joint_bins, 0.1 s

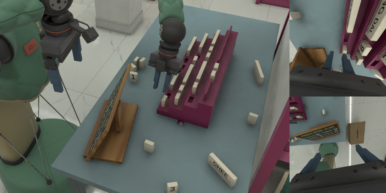R joints 0 121 32 123 -48 95 -136, 487 -372 361, 0 0 -100, 0 -100 0, 110. L joints 117 25 -113 108 -58 56 144, 672 -85 88, -9 -32 -94, 96 -28 0, 27. Torso joints 501. Base. Camera 813 -919 877, -16 69 -70, 97 24 0

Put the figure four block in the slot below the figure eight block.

128 128 128 128 128 128 128 255 128 129 130 130 129 141 97 70 128 128 128 128
